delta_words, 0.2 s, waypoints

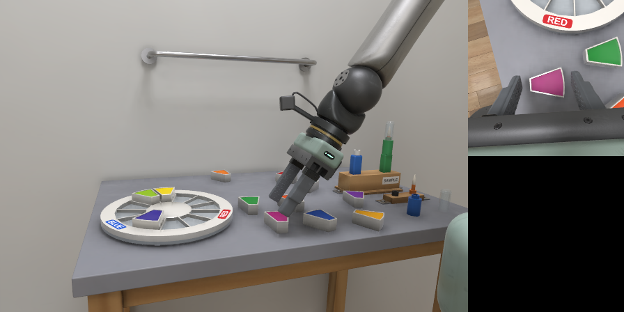R 86 179 532, -52 85 -5, -10 0 100, 64. Camera 1009, 0 19 98, 100 -2 0

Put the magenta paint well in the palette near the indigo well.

R down 14
